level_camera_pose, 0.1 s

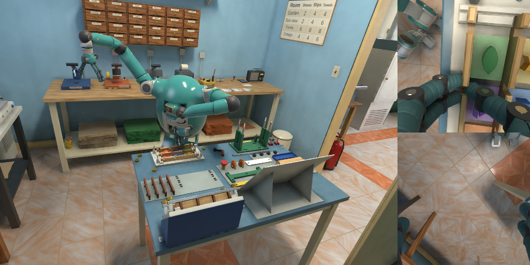R -636 397 1418, 0 100 0, 97 0 -24, 126, tips 0 -75 146, 12 74 147, -12 74 147. L -52 752 1287, 1 100 9, 40 7 -91, 1, tips 0 10 145, 12 -8 146, -12 -8 146. Base. Camera 805, 4 45 89, 100 -9 0
R341599604500600500597500476126t500500500i500500500m500500500 L487688572501600509540507409001t500500500i500500500m500500500 B500500500

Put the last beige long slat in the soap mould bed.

L487690572498600507540507409000t500481490i500515493m500515492
